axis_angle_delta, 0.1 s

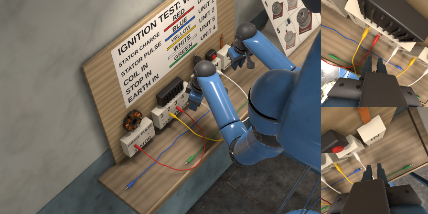R 562 -260 983, 26 -9 -96, -34 -94 -1, 18. L 562 5 982, 27 3 -96, 34 -94 7, 18. Base. Camera -299 869 2397, 51 -41 -75, -73 -67 -12

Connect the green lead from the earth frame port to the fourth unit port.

right position: -1.6 -1.7 -0.1; rotation: -0.05 0.02 -1.00 9.0
left position: -1.6 2.5 -0.1; rotation: -0.17 0.01 0.98 9.1
